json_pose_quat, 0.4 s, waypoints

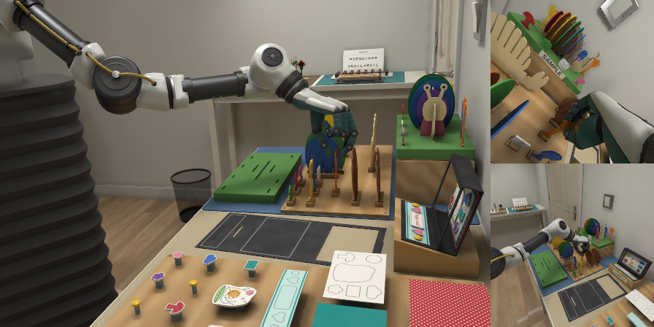R 499 -654 99, -5 -24 -97, 65 -74 16, 12, tips 15 33 125, 23 60 125, 6 61 126, -10 40 66, -21 39 60. Base. Camera -134 -1306 383, 51 80 -31, 83 -56 -9
{"arm": {"position": [0.499, -0.654, 0.099], "rotation": [0.108, 0.932, 0.341, -0.064], "gripper": 0.012, "thumb": [0.015, 0.033, 0.125], "index": [0.023, 0.060, 0.125], "middle": [0.006, 0.061, 0.126], "ring": [-0.010, 0.040, 0.066], "little": [-0.021, 0.039, 0.060]}, "base": [0.000, 0.000, 0.000]}

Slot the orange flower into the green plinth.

{"arm": {"position": [0.499, -0.654, 0.100], "gripper": 0.001, "thumb": [0.015, 0.039, 0.125], "index": [0.023, 0.055, 0.125], "middle": [0.006, 0.055, 0.126]}}
